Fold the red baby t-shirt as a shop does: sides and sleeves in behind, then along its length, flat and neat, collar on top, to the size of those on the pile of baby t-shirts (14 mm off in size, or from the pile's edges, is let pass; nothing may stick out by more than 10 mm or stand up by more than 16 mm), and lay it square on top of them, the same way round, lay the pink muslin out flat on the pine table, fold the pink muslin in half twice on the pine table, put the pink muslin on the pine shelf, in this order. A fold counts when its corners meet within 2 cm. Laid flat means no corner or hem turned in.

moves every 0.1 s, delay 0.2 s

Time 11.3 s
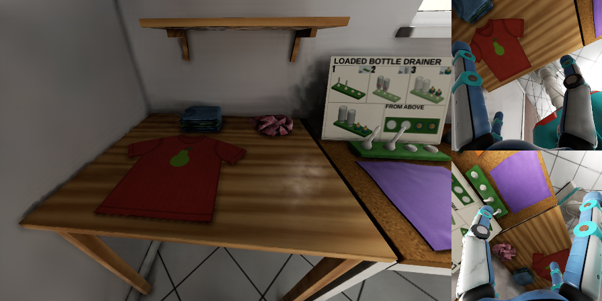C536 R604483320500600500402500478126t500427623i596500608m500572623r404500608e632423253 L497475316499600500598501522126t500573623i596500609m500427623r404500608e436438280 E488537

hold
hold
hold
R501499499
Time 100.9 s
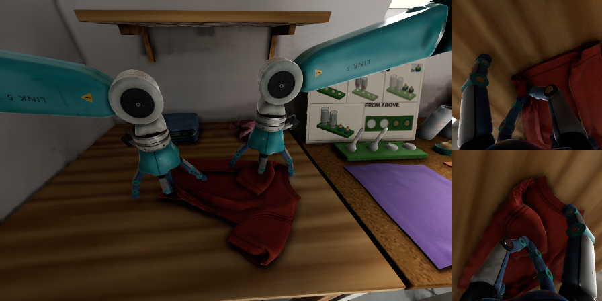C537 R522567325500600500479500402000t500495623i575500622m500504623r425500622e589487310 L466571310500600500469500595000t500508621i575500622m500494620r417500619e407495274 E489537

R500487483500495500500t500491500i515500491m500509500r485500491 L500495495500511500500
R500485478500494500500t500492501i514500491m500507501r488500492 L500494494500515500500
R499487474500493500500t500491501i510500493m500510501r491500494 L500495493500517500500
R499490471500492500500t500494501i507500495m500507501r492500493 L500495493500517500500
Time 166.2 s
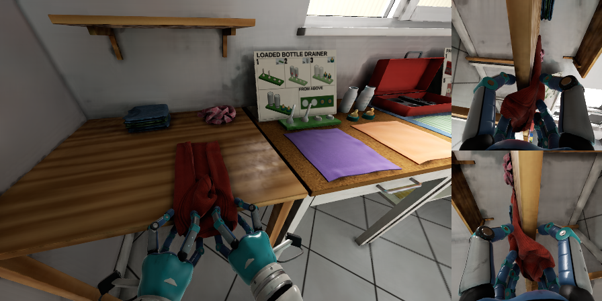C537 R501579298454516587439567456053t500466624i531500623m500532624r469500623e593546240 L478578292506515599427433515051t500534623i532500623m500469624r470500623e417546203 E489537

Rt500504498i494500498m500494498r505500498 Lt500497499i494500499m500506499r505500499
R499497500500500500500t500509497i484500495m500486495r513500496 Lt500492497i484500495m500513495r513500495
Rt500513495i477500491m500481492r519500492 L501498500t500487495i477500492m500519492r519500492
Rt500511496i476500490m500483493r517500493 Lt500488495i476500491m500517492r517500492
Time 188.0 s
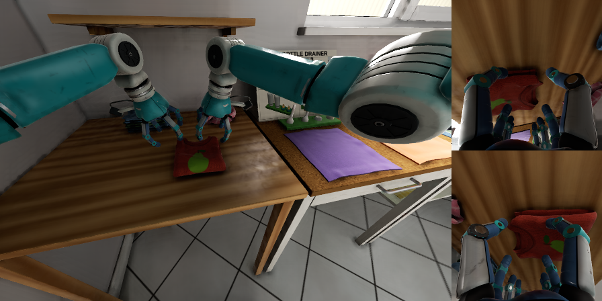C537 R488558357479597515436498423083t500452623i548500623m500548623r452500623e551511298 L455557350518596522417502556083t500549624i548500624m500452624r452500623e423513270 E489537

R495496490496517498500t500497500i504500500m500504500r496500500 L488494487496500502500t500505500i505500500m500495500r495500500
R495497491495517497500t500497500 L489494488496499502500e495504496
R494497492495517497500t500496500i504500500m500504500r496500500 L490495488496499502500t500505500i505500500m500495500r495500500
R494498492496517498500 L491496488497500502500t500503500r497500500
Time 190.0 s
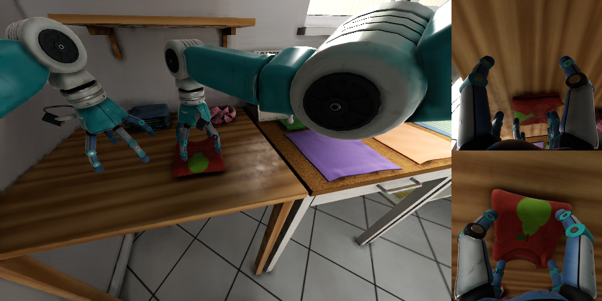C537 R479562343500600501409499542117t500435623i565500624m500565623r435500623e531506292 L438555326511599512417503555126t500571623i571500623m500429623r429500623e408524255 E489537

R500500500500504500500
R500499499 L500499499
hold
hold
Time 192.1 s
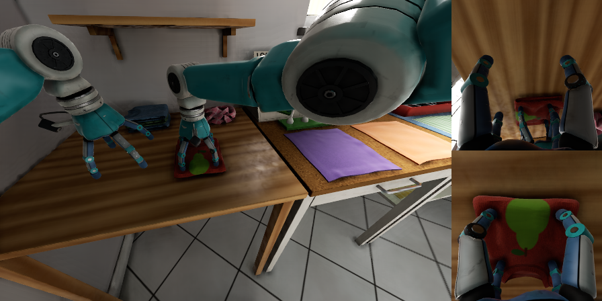C537 R478571343500600500416500554119t500434623i566500624m500566623r434500623e529502293 L438557324511599513417502555126t500572623i573500623m500427623r428500623e407525253 E489537

Re503499503
R500498499
R500498499
hold
R500499499e501497503
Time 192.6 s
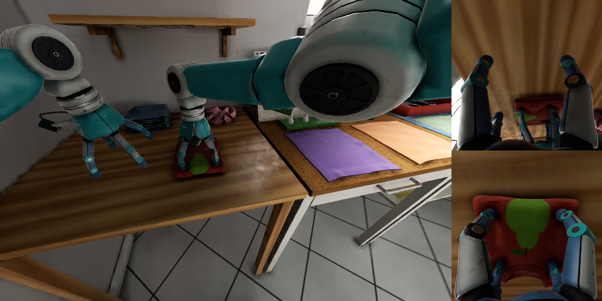C537 R478571343500600501416500554120t500433623i566500623m500566623r434500623e529502293 L438556324511599513417502555126t500572623i573500623m500427623r428500623e407525253 E489537

R500501499
R501501500
R500502499i500500501
R500501499
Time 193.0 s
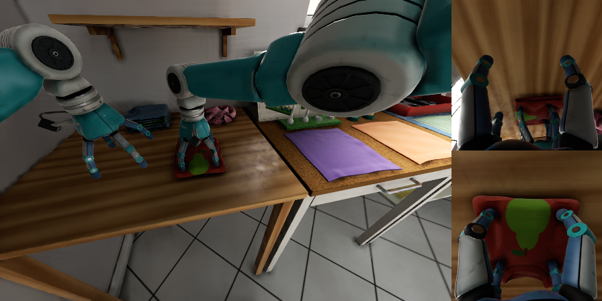C537 R478571343500600501416500554120t500433623i566500623m500566623r434500623e529501294 L438556324511599513417502555126t500572623i573500623m500427623r428500623e407525253 E489537

Rt500501500
hold
Rr501500500
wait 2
R501500498499497500500
R501500496499493500500i499500500m500500499
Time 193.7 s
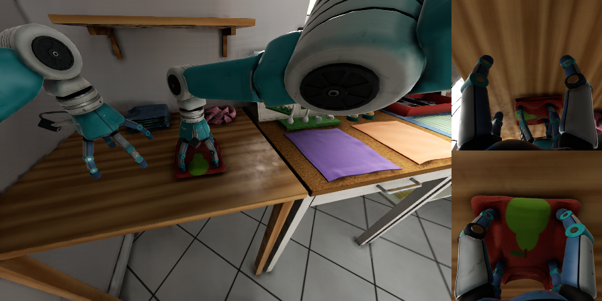C537 R478572343500600500416500554119t500434623i566500623m500566623r434500623e529500294 L438556324511599513417502555126t500572623i573500623m500427623r428500623e407525253 E489537

R501500495500489500500
R503500494500486500500
R503499493500484500500i500500499
R503500493500483500500m500499500
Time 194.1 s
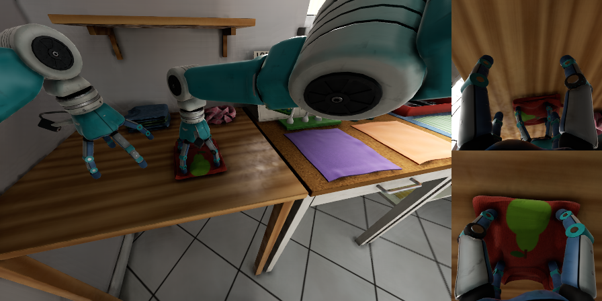C537 R478572342500600500410500544119t500434623i566500623m500566623r434500623e530502294 L438556324511599513417502555126t500572623i573500623m500427623r428500623e407525253 E489537

R502500493500483500500
R502500493500483500500m500499501
R502499493500482500500
R502499493500483500500
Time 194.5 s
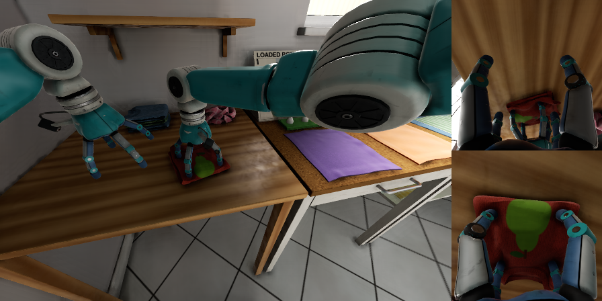C537 R479572339500600500402500521119t500434623i566500623m500566622r433500623e534506294 L438556324511599513417502555126t500572623i573500623m500427623r428500623e407525253 E489537

R502500493500483500500
R503500493500483500500
R503499493500483500500t500499500i501500500
R503500493500483500500i501500501r502500500
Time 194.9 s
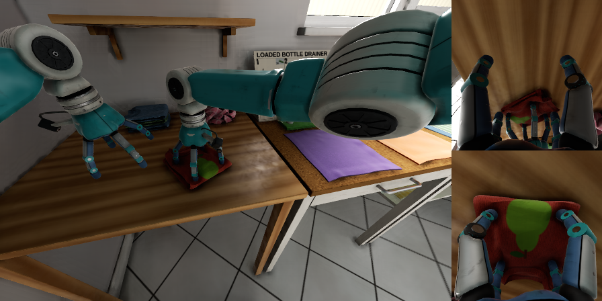C537 R480572337500600500400500497119t500434623i566500623m500566623r433500623e538508295 L438556324511599513417502555126t500572623i573500623m500427623r428500623e407525253 E489537

R502500494499483500500
R502499494499483500500
R503499493500482500500
R503500493500482500500
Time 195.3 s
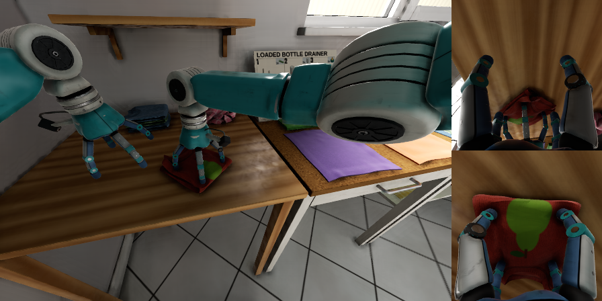C537 R481572335500600500404500473119t500433623i567500623m500566623r434500623e541510295 L438556324511599513417502555126t500572623i573500623m500427623r428500623e407525253 E489537

R502500493500483500500
R502500493500483500500r500500501
R503500493500483500500t500501501i499500500
R502499493500483500500
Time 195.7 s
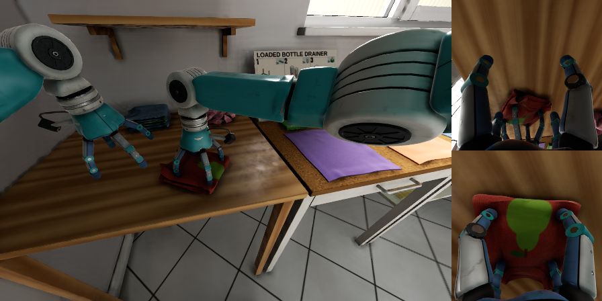C537 R481572332500600500414500450119t500433623i567500623m500566623r435500623e543512295 L438556324511599513417502555126t500572623i573500623m500427623r428500623e407525253 E489537

R502500493500483500500
R503500493500483500500
R503500494500484500500i501500500
R502500494500485499500
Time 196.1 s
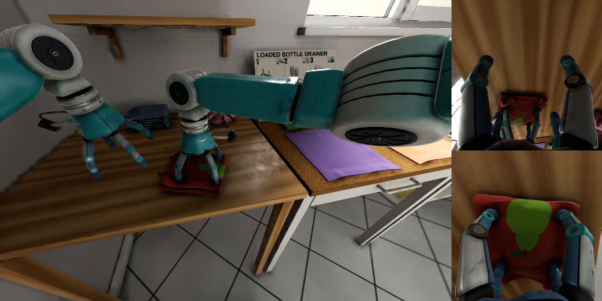C537 R482572330500600500428500430119t500434624i565500624m500566623r434500623e546512296 L438556324511599513417502555126t500572623i573500623m500427623r428500623e407525253 E489537

R502500495500487500500t500500499
R502500496499491500500r501500500
R502500497499495500500i500500499
hold
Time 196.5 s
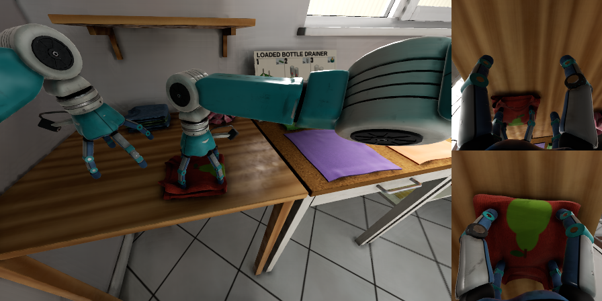C537 R483572328500600500443500418119t500434623i566500624m500566623r434500623e548513296 L438556324511599513417502555126t500572623i573500623m500427623r428500623e407525253 E489537

Rt500501500
Ri501500500m500501500
hold
L502498491501500501500
L505499481501500502500
L507500470502499504500
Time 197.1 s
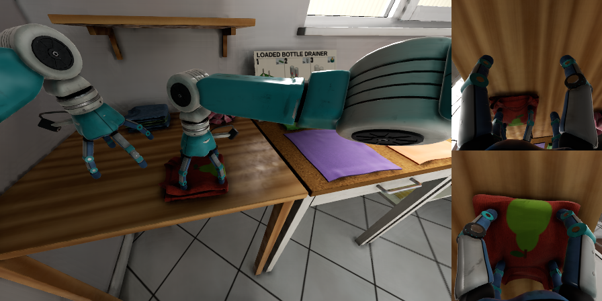C537 R483572328500600500445500416119t500434623i566500623m500566623r434500623e548513296 L438556324511599513417502555126t500572623i573500623m500427623r428500623e407525253 E489537

Rt500500501 L510501464502499505500e490511478
L512503462502499505500e483505481
L513504462502499505500e480500485
Rm500499500 L514506464502499505500e482497489
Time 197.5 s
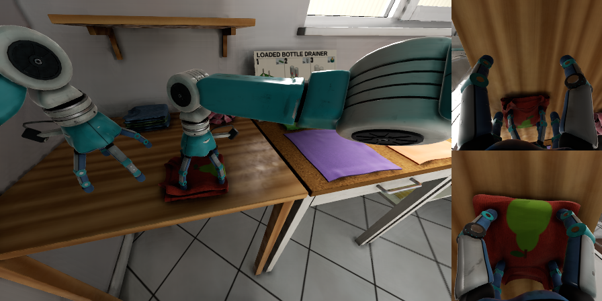C537 R483572328500600500445500416119t500434623i566500623m500566623r434500623e548513296 L441557313506599516416497554126t500572623i573500623m500427623r428500623e405530245 E489537

Rt500501500 L515507466502500505500e485496492
L515510467503500505500e492501491
L516514467504499505500
L515518477504499505500
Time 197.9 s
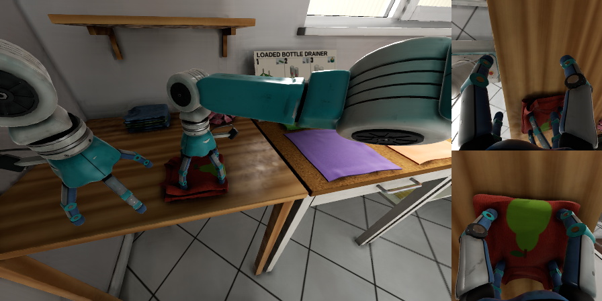C537 R483572328500600500445500416119t500434624i566500623m500566623r434500623e548513296 L447560298498598519416488553126t500572623i573500623m500427623r428500623e398529240 E489537

L514520490
L511519501501500502500
L507515507
L504508507
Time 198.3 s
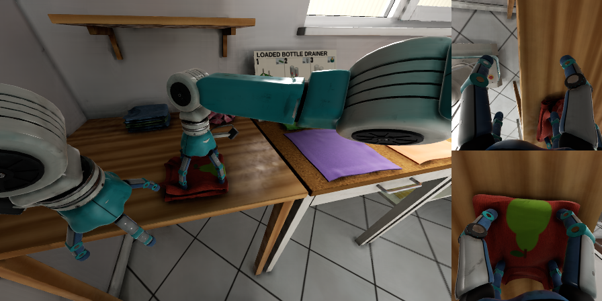C537 R483572328500600500445500416119t500434623i566500623m500566623r434500623e548513297 L453568289492597524417480551126t500572623i573500623m500427623r428500623e399532236 E489537

Rm500501501
hold
hold
Ri500500501
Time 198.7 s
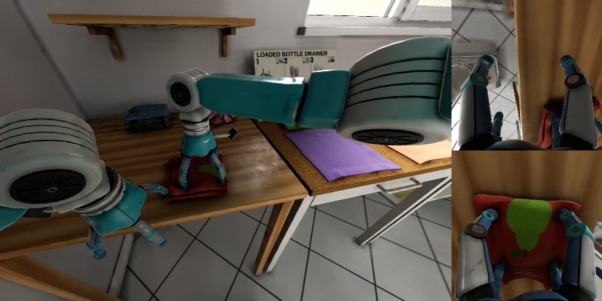C537 R483572328500600500445500416119t500434623i566500623m500567624r434500623e548513296 L455572291491596525417479551126t500572623i573500623m500427623r428500623e402533237 E489537

Rm500500499 L500499499
L500501499
Rm500500499 L501503500
L501504500
L501505500
Ri500500499 L501505499
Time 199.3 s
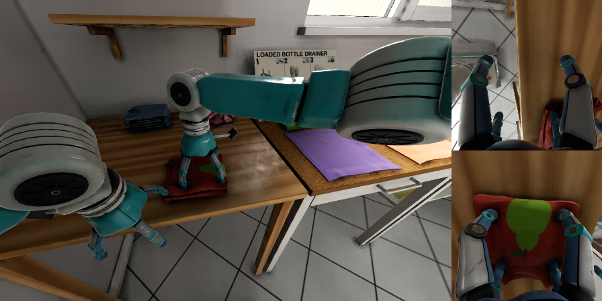C537 R483572328500600500445500416119t500434623i566500624m500566623r434500623e548513296 L455574291491597525417479551126t500572623i573500623m500427623r428500623e402533236 E489537

L501504499
L501502500
L500501500
hold
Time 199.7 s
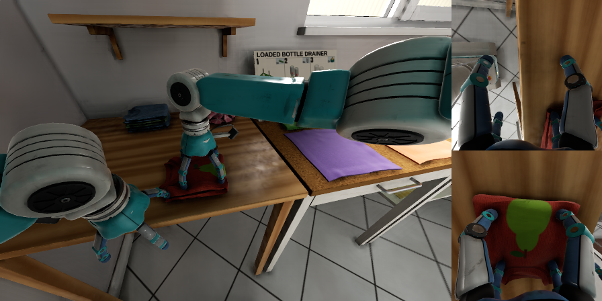C537 R483572328500600500445500416119t500434623i566500623m500566623r434500623e548513296 L455576291491597524417479551126t500572623i573500623m500427623r427500623e402534236 E489537

Rt500500499i501500500
hold
Lr500500501
hold
L500500500
R500499499t500500501 L501501500
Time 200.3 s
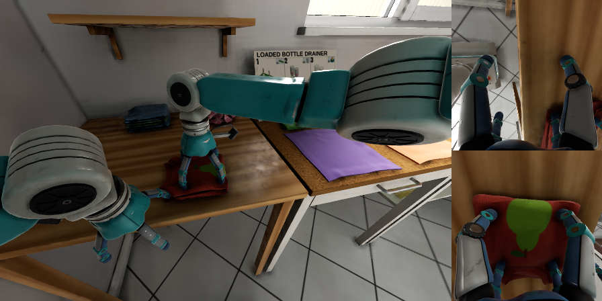C537 R483572328500600500446500416119t500434622i566500623m500566623r434500623e548513296 L455576291491596525417479551126t500572623i573500623m500427623r426500623e402534236 E489537

R500497499 L501502499
R501495499e502496503 L500502499
R503496500 Lr503500501
R504498501 L500500499499500500500
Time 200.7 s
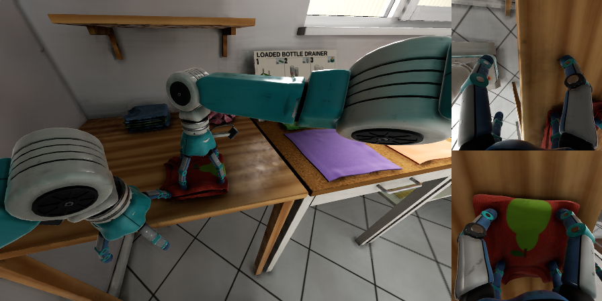C537 R483571327500600500446500416119t500433623i566500623m500566623r434500623e548513297 L456577291491596525417479551126t500572623i573500623m500427623r425500623e402534235 E489537

R504499501r500500499 Lr504500501
R505499501r500500499 Lr505500501
R505499500r499500500 Lr505500502
R505498500r500500501 Lr506500502
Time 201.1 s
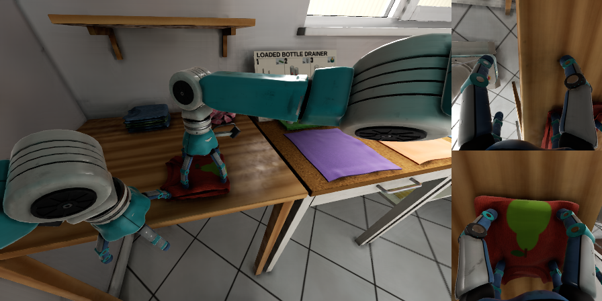C537 R484571328500600500446500416119t500434623i567500623m500566623r434500623e550512297 L455577291492596525417479551126t500572623i573500623m500427623r425500622e402534235 E489537

R504498500 Lr506500503
R503498500 Lr507500503
R503499500i499500500r501500500
Lr508500503
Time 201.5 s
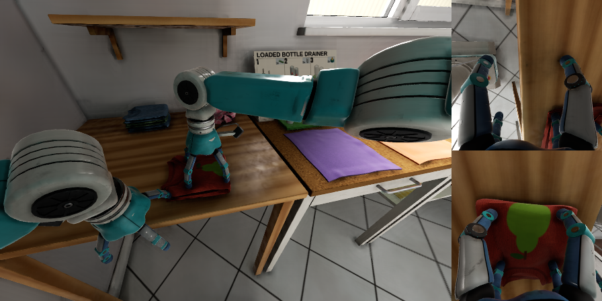C537 R486571328500600500446500416119t500434623i567500623m500566623r433500623e552513298 L455577291492596525417479551126t500572623i573500623m500427623r425500622e402534235 E489537

R501498500
L500500499r508500503
Lr509500503
hold
R500499500 L500499499r509500503
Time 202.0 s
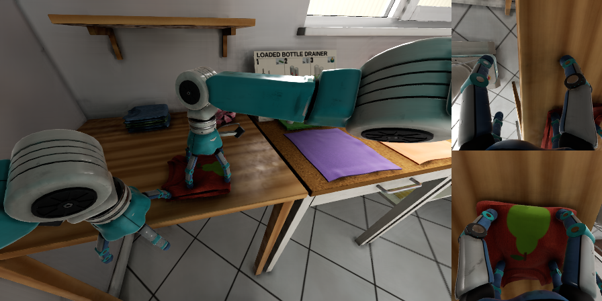C537 R487571328500600500446500416119t500434623i566500623m500566623r434500623e552513298 L456577291492596525417479551126t500572623i573500623m500427623r426500622e402534235 E489537

R500500500 L500498499r509500503
R500501500 L500496498r508500503
L499493497r508500503
R501501499 L499492496
L500493494r499500500
L501494493r494500498
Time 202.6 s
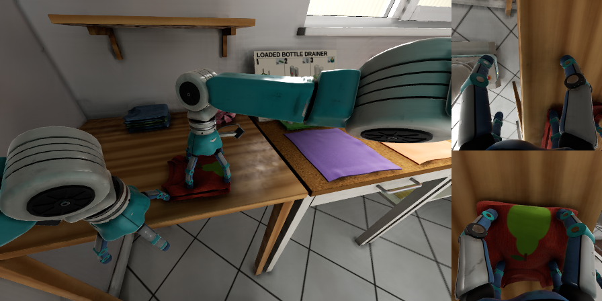C537 R487572328500600500446500416119t500434623i566500623m500566623r434500623e552513298 L455576291491597525417479551126t500572623i573500623m500427623r432500625e402534235 E489537

Ri501500500 L501496494
L501497496r495500498
hold
L500498499
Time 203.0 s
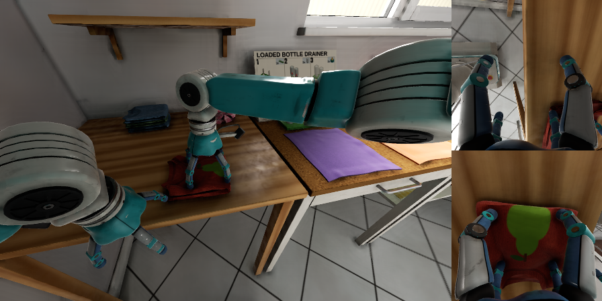C537 R487572328500600500446500416119t500434623i566500623m500566623r434500623e552513298 L456574288491597525417479551126t500572623i573500623m500427623r430500624e401534235 E489537

hold
hold
L495492500500500499500
L489484501499500498500
Ri499500501 L485480503498501498500
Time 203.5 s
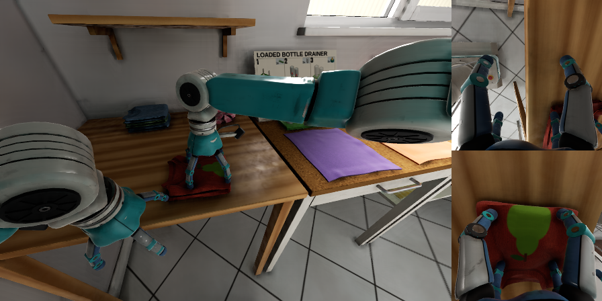C537 R487572328500600500446500416119t500434623i567500623m500566623r434500623e552513298 L456574288491597524417480551126t500572623i573500623m500427623r428500623e401534234 E489537

Rm500499501 L483480507497501497500
Rr501500501 L483484513496500497500e492492506
L484489519495500498500e497492511
Rt500500499 L485492525493500499500e500490517
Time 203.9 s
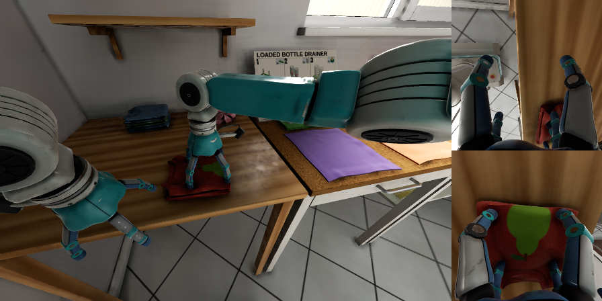C537 R487572328500600500446500416119t500434623i566500624m500566623r434500623e552513298 L449567290495598521416485552126t500572623i573500623m500427623r427500623e396531235 E489537

Ri500500499 L485494530493500499500
L487495532493500499500
Rm500499500r501500500 L490497532494500499500
L493501533494501498500
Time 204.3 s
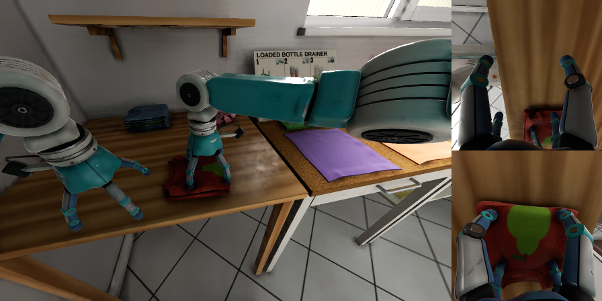C537 R487572328500600500446500416119t500434622i566500623m500566624r434500624e552513298 L442564301497599512416492554126t500572623i573500623m500427623r427500623e396527241 E489537

Rt500500501 L496505532495502498500
L499509526496502499500
Rr501500500 L503512518496502500500
Rm500500499 L507511510
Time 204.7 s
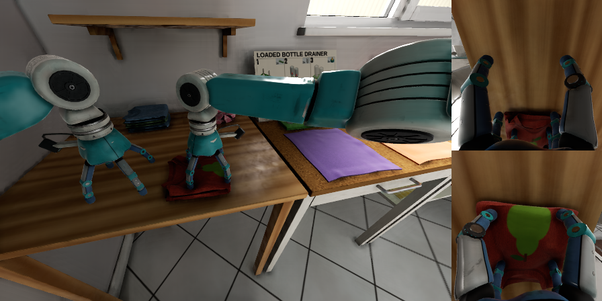C537 R487572328500600500446500416119t500434623i566500623m500566623r434500623e552513298 L439566315500600503417498556126t500572623i573500623m500427623r427500623e399521252 E489537

L509507504
Rr501500500 L506503501
Ri500500501
hold
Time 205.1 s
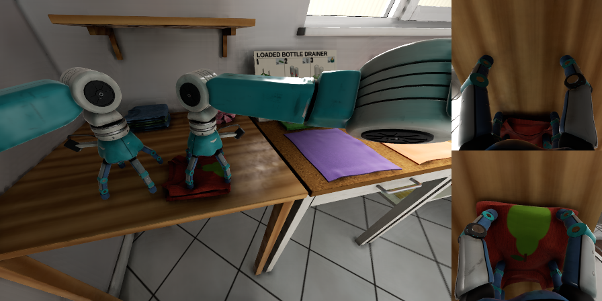C537 R487572328500600500446500416119t500434623i566500623m500566623r434500623e552513298 L442571319500600500418500557126t500572623i573500623m500427623r427500623e404520257 E489537

Rm500500501
Rt500499500
L504498500
L508498501
Rm500499500 L512498502
L513498502
